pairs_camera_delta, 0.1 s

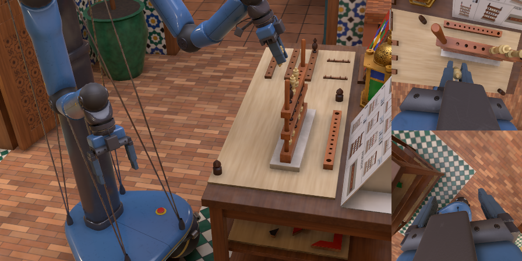R -217 115 1524, 24 92 32, -84 36 -41, 94. L 269 -229 1719, 46 80 39, -31 55 -77, 18. Base. Camera 1890, -8 -83 -55

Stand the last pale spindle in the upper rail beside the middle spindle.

R: position x=+0 y=+0 z=+0 | L: position x=+19 y=+21 z=-37 rotation rx=+0.4 ry=+0.2 rz=+0.5 grip=-18 | base forward=+0 left=+0 turn_left=+0.0
